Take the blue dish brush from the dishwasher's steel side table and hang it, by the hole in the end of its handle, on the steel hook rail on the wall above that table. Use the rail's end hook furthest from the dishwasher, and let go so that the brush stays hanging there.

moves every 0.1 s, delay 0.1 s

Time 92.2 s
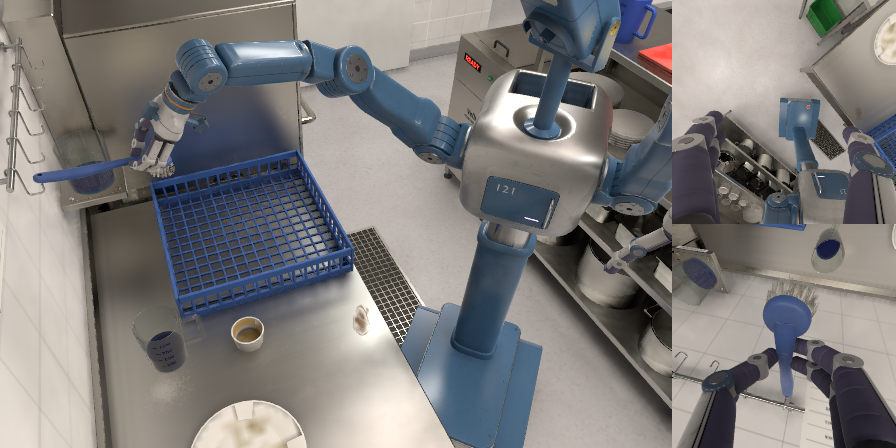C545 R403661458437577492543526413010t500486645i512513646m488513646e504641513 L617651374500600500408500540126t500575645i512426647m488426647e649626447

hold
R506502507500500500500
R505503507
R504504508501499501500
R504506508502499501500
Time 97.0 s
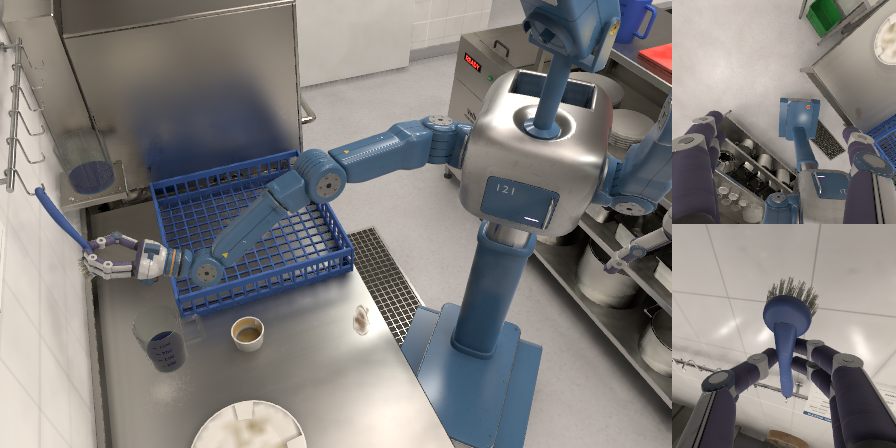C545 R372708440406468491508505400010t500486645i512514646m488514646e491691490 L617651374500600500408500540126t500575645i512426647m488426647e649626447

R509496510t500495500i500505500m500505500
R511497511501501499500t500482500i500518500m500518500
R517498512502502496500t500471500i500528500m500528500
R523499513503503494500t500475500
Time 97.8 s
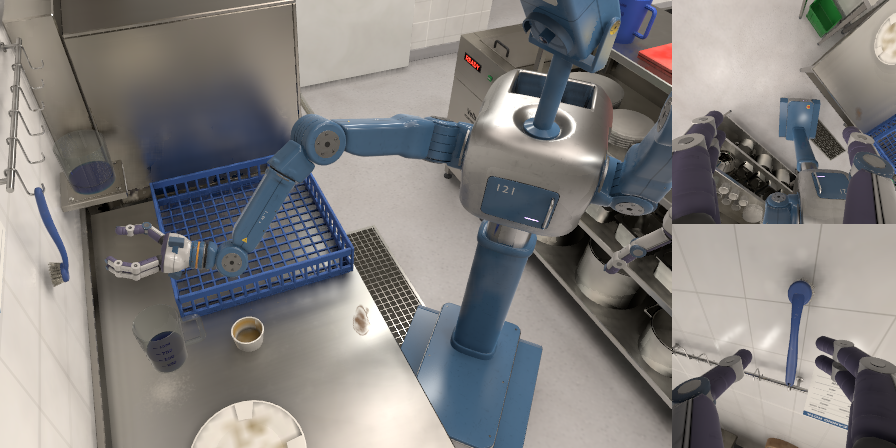C545 R386709444402479493506508400071t500455645i512543646m488543646e491671499 L617651374500600500408500540126t500575645i512426647m488426647e649626447

R530500514503504493500
R524500513503503494500
R515500511502503496500
R508499508501502498500
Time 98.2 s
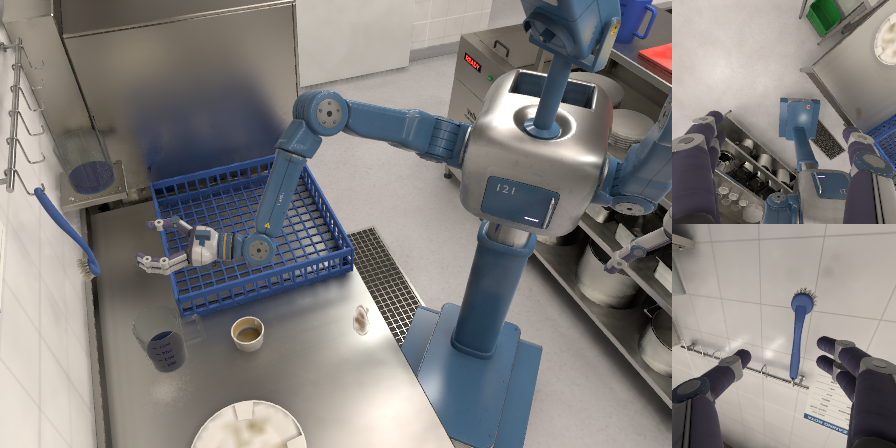C545 R400710448400491497502512401072t500455645i512544646m488544646e492661507 L617651374500600500408500540126t500575645i512426647m488426647e648626447

R503498506501501499500
hold
hold
hold
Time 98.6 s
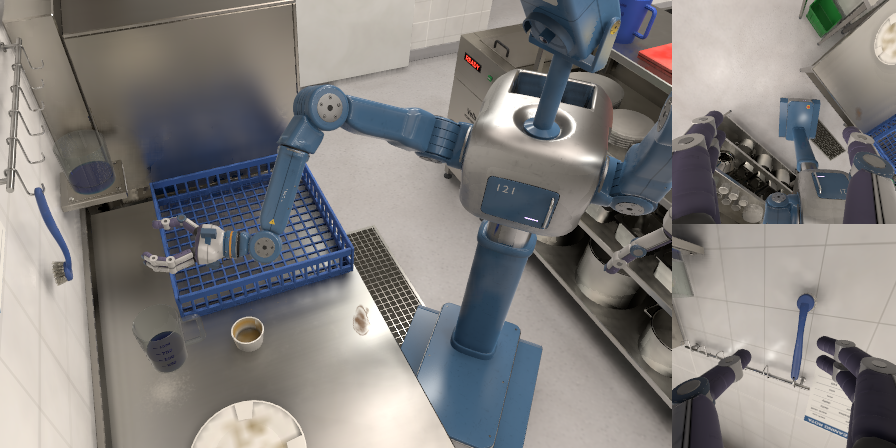C545 R402710448400493498501513401072t500455645i512544646m488544646e492660508 L617651374500600500408500540126t500575645i512426647m488426647e649626447

hold
hold
hold
R499499505
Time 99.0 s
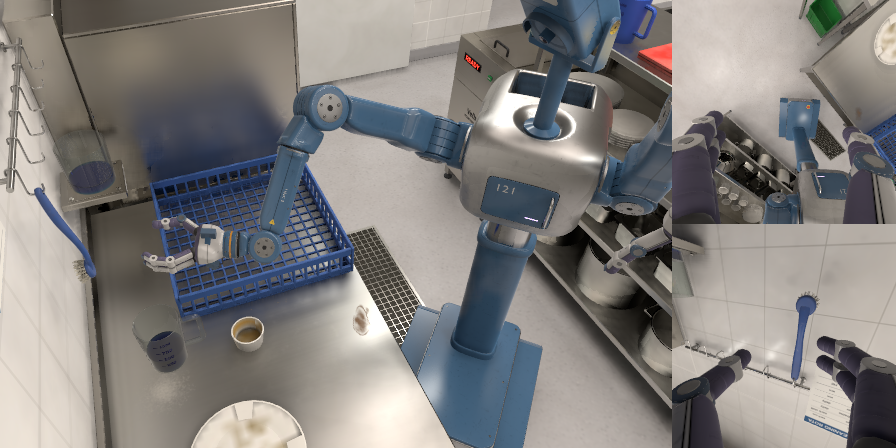C545 R402710449400493498501513401072t500455645i512544646m488544646e492660508 L617651374500600500408500540126t500575645i512426647m488426647e649626447

hold
hold
hold
hold
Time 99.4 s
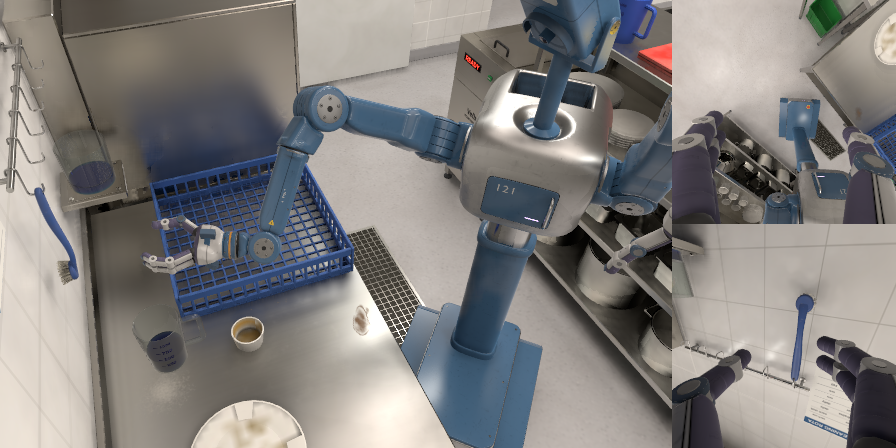C545 R401710448400493498501513401072t500455645i512544646m488544646e492660508 L617651374500600500408500540126t500575645i512426647m488426647e649626447

hold
hold
hold
hold
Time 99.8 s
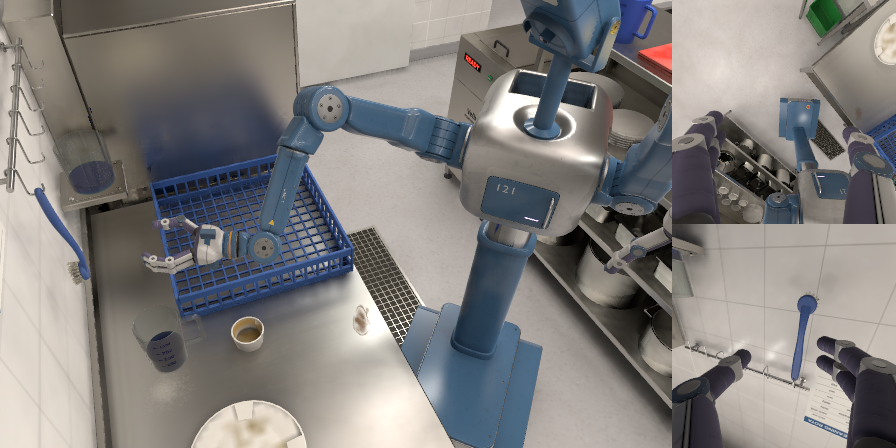C545 R401710448400493498501513401072t500455645i512544646m488544646e492660508 L617651374500600500408500540126t500575645i512426647m488426647e649626447

hold
hold
hold
hold
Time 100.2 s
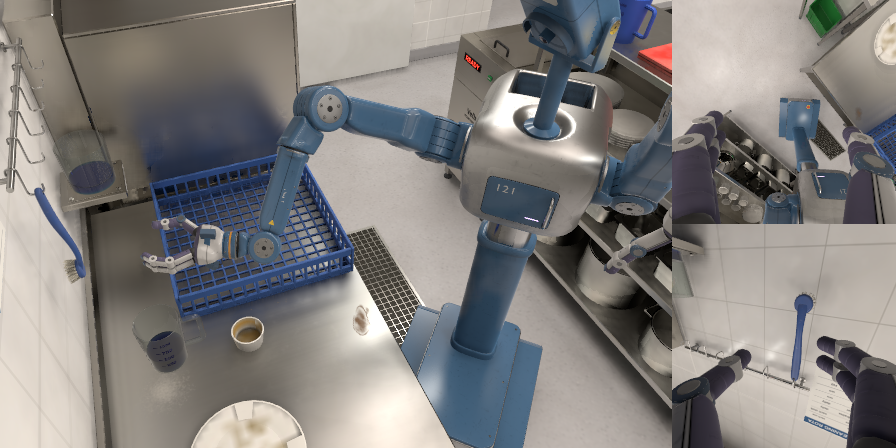C545 R401710448400493498501513401072t500455645i512544646m488544646e492660508 L617651374500600500408500540126t500575645i512426647m488426647e649626447

hold
hold
hold
hold
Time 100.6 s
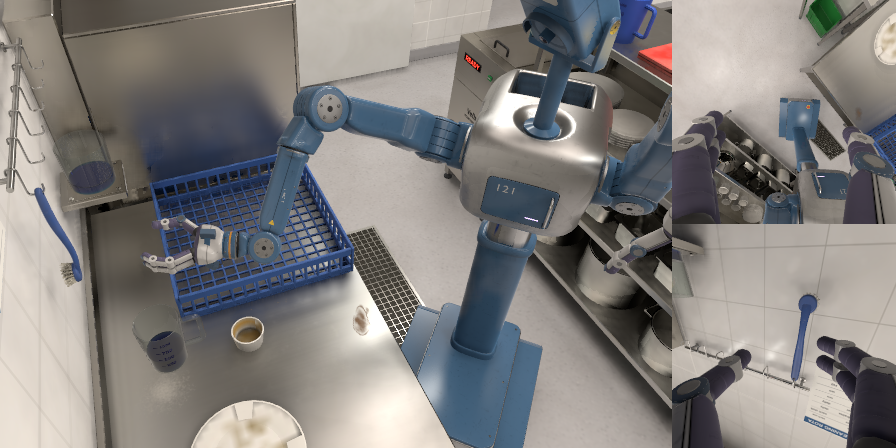C545 R401710448400493498501513401072t500455645i512544646m488544646e492660508 L617651374500600500408500540126t500575645i512426647m488426647e649626447

hold
hold
hold
hold
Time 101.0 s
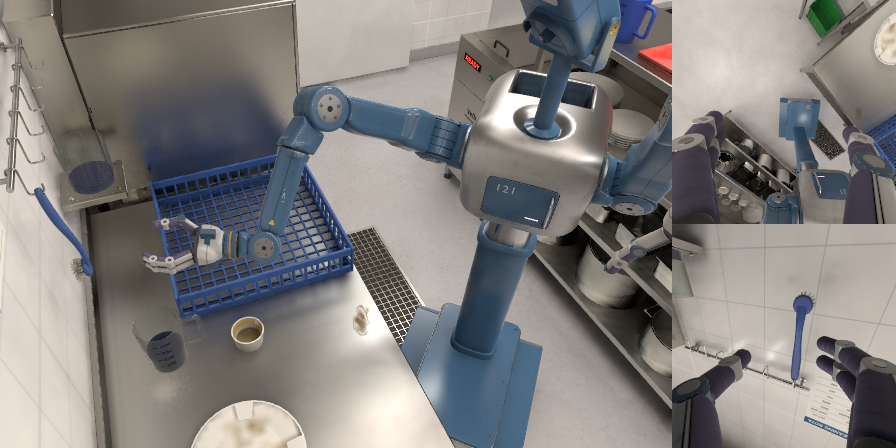C545 R401710448400493498501513401072t500455645i512544646m488544646e492660508 L617651374500600500408500540126t500575645i512426647m488426647e649626447

hold
hold
hold
hold
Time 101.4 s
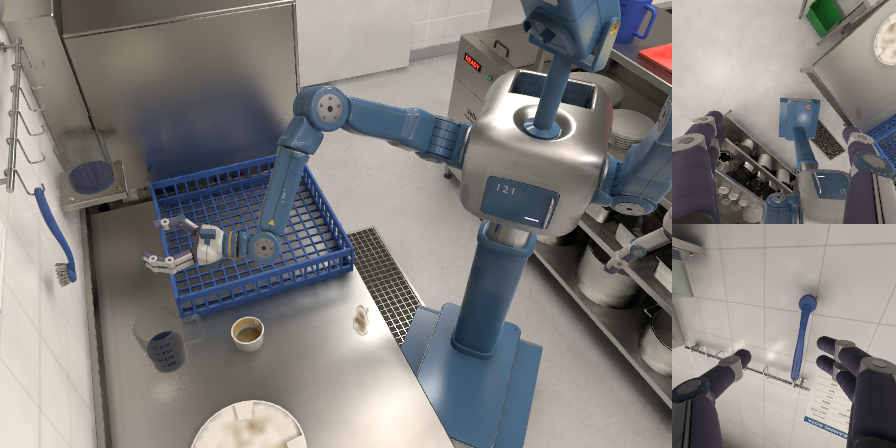C545 R401710448400493498501513401072t500455645i512544646m488544646e492660508 L617651374500600500408500540126t500575645i512426647m488426647e649626447

hold
hold
hold
hold
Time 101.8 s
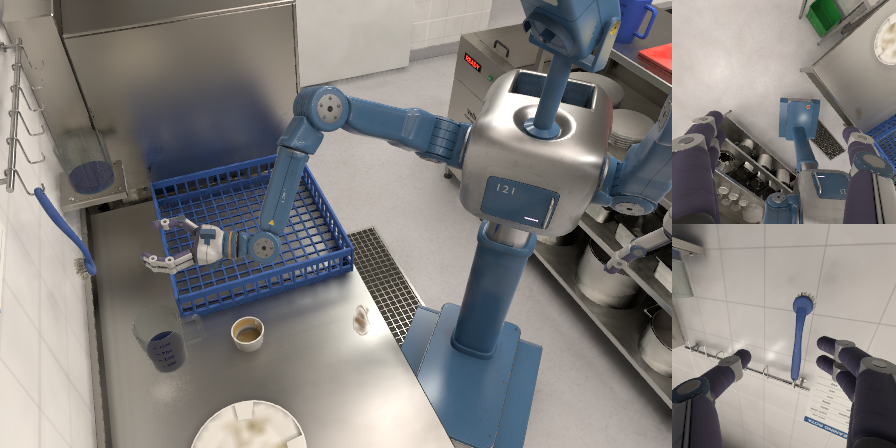C545 R401710448400493498501513401072t500455645i512544646m488544646e492660508 L617651374500600500408500540126t500575645i512426647m488426647e649626447

hold
hold
hold
hold
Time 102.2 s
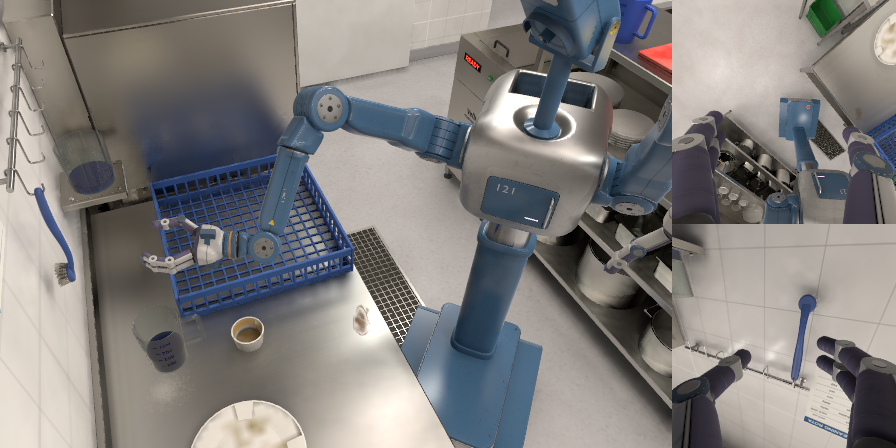C545 R401710448400493498501513401072t500455645i512544646m488544646e492660508 L617651374500600500408500540126t500575645i512426647m488426647e649626447

hold
hold
hold
hold
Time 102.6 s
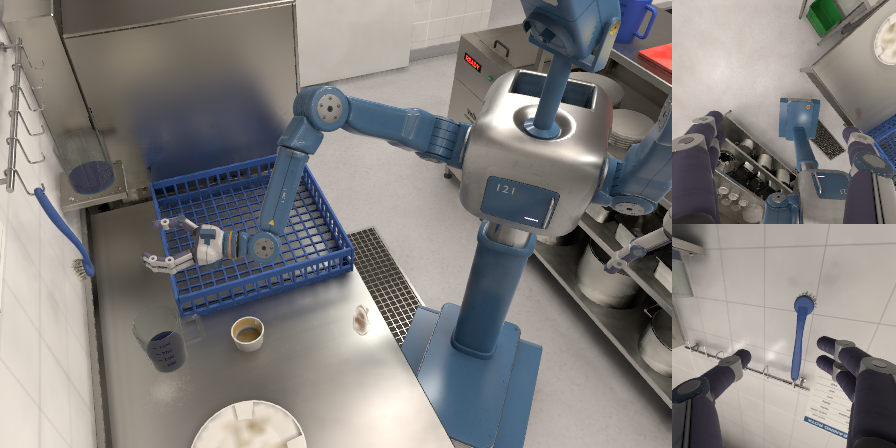C545 R401710448400493498501513401072t500455645i512544646m488544646e492660508 L617651374500600500408500540126t500575645i512426647m488426647e649626447

hold
hold
hold
hold
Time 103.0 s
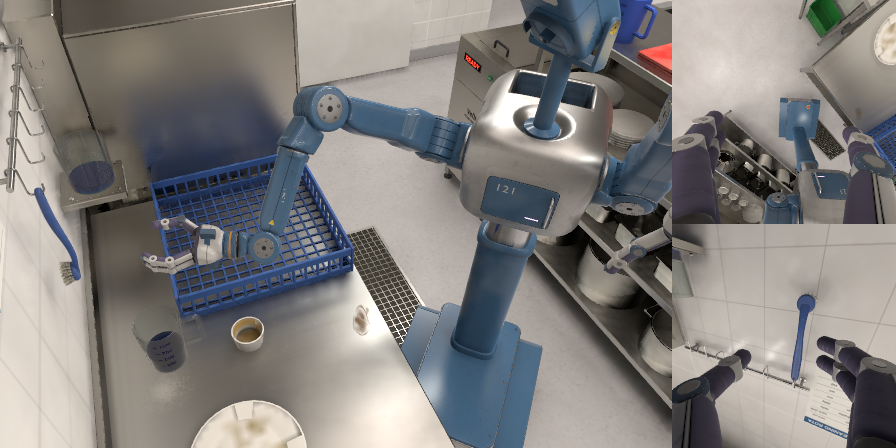C545 R401710448400493498501513401072t500455645i512544646m488544646e492660508 L617651374500600500408500540126t500575645i512426647m488426647e649626447

hold
hold
hold
hold
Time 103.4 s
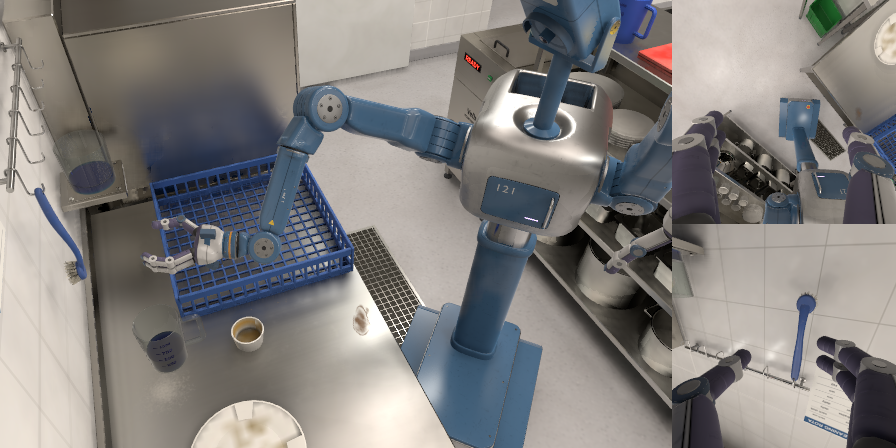C545 R401710448400493498501513401072t500455645i512544646m488544646e492660508 L617651374500600500408500540126t500575645i512426647m488426647e649626447

hold
hold
hold
hold
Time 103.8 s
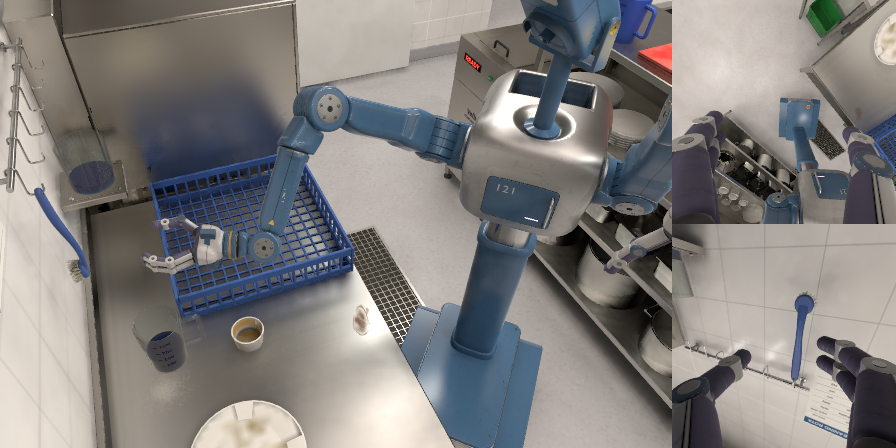C545 R401710448400493498501513401072t500455645i512544646m488544646e492660508 L617651374500600500408500540126t500575645i512426647m488426647e649626447

hold
hold
hold
hold
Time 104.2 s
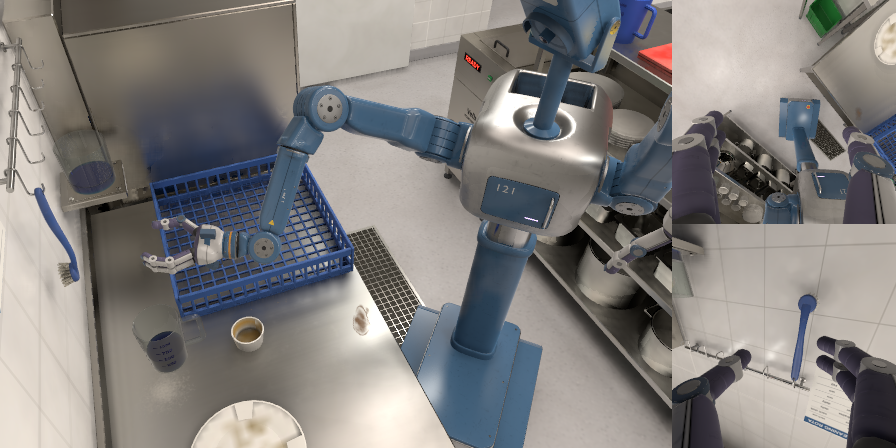C545 R401710448400493498501513401072t500455645i512544646m488544646e492660508 L617651374500600500408500540126t500575645i512426647m488426647e649626447

hold
hold
hold
hold
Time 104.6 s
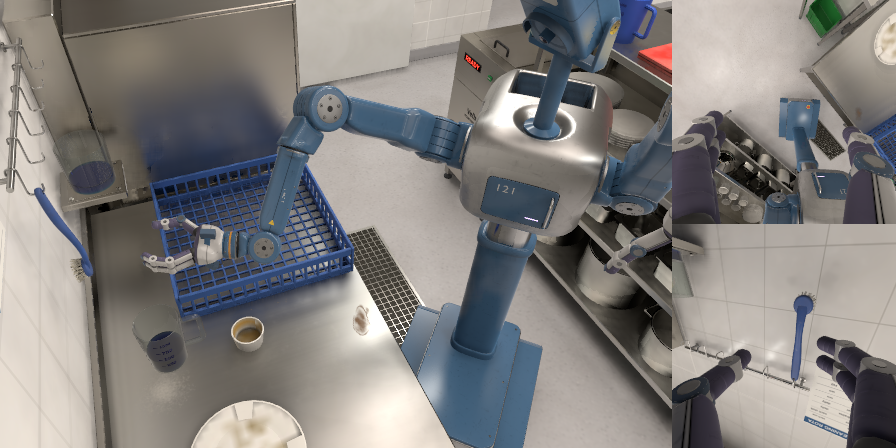C545 R401710448400493498501513401072t500455645i512544646m488544646e492660508 L617651374500600500408500540126t500575645i512426647m488426647e649626447

hold
hold
hold
hold
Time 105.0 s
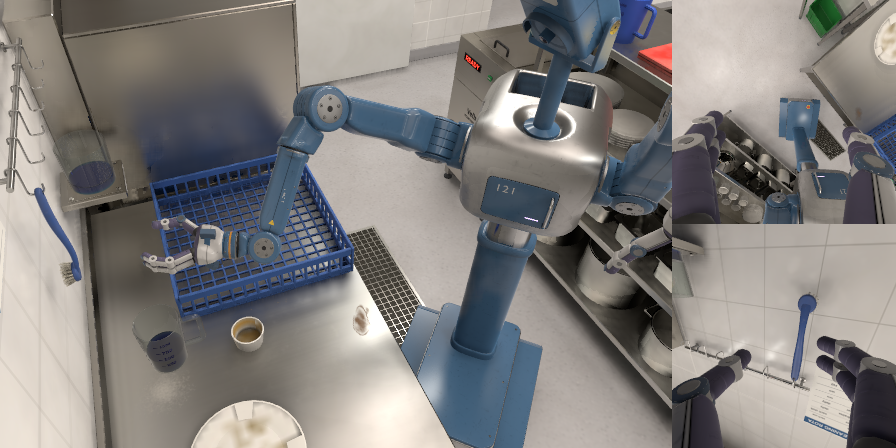C545 R401710448400493498501513401072t500455645i512544646m488544646e492660508 L617651374500600500408500540126t500575645i512426647m488426647e649626447

hold
hold
hold
hold
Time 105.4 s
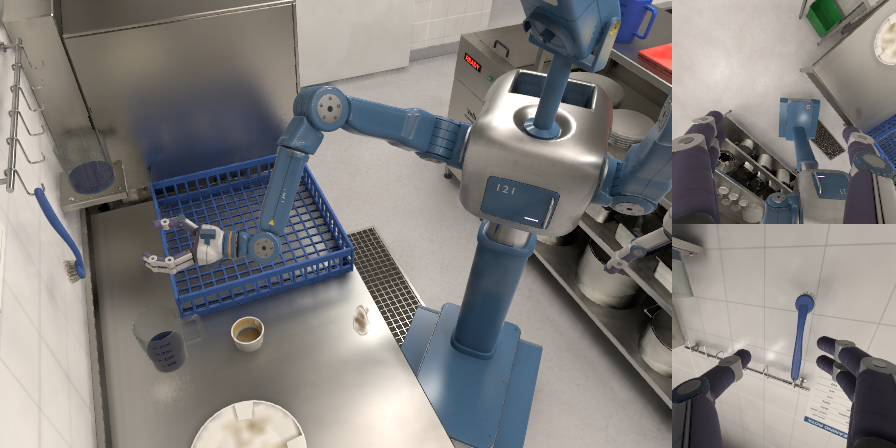C545 R401710448400493498501513401072t500455645i512544646m488544646e492660508 L617651374500600500408500540126t500575645i512426647m488426647e649626447

hold
hold
hold
hold
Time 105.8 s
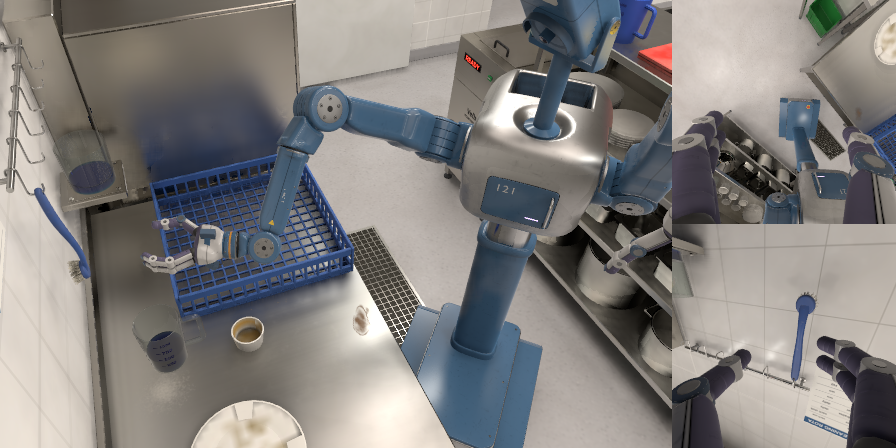C545 R401710448400493498501513401072t500455645i512544646m488544646e492660508 L617651374500600500408500540126t500575645i512426647m488426647e649626447

hold
hold
hold
hold
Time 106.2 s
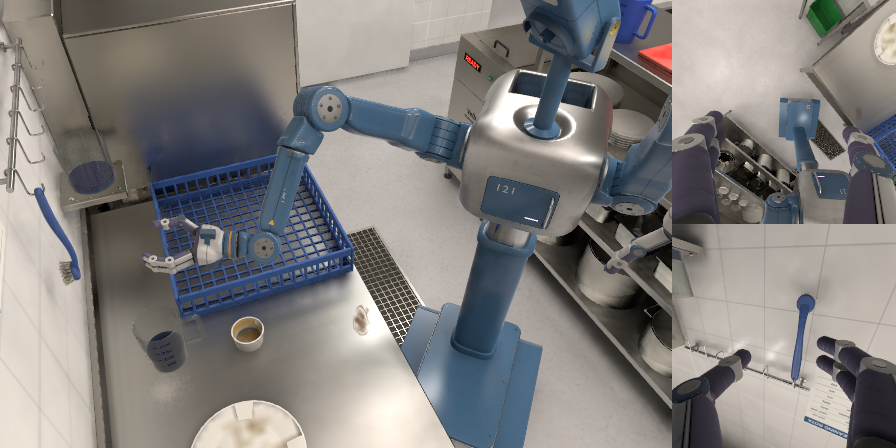C545 R401710448400493498501513401072t500455645i512544646m488544646e492660508 L617651374500600500408500540126t500575645i512426647m488426647e649626447

hold
hold
hold
hold
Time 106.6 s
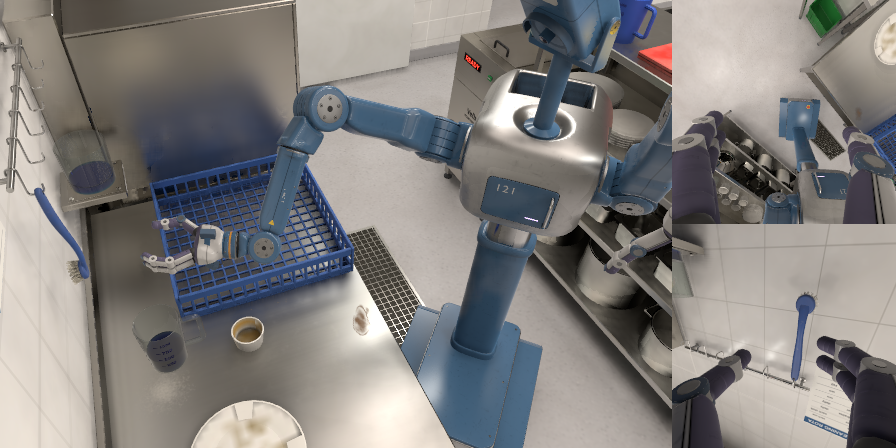C545 R401710448400493498501513401072t500455645i512544646m488544646e492660508 L617651374500600500408500540126t500575645i512426647m488426647e649626447

hold
hold
hold
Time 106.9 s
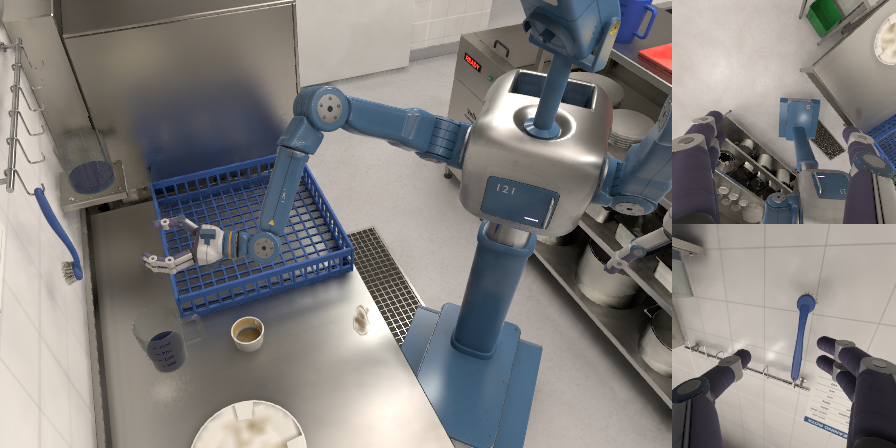C545 R401710448400493498501513401072t500455645i512544646m488544646e492660508 L617651374500600500408500540126t500575645i512426647m488426647e649626447

hold
hold
hold
hold
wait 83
done
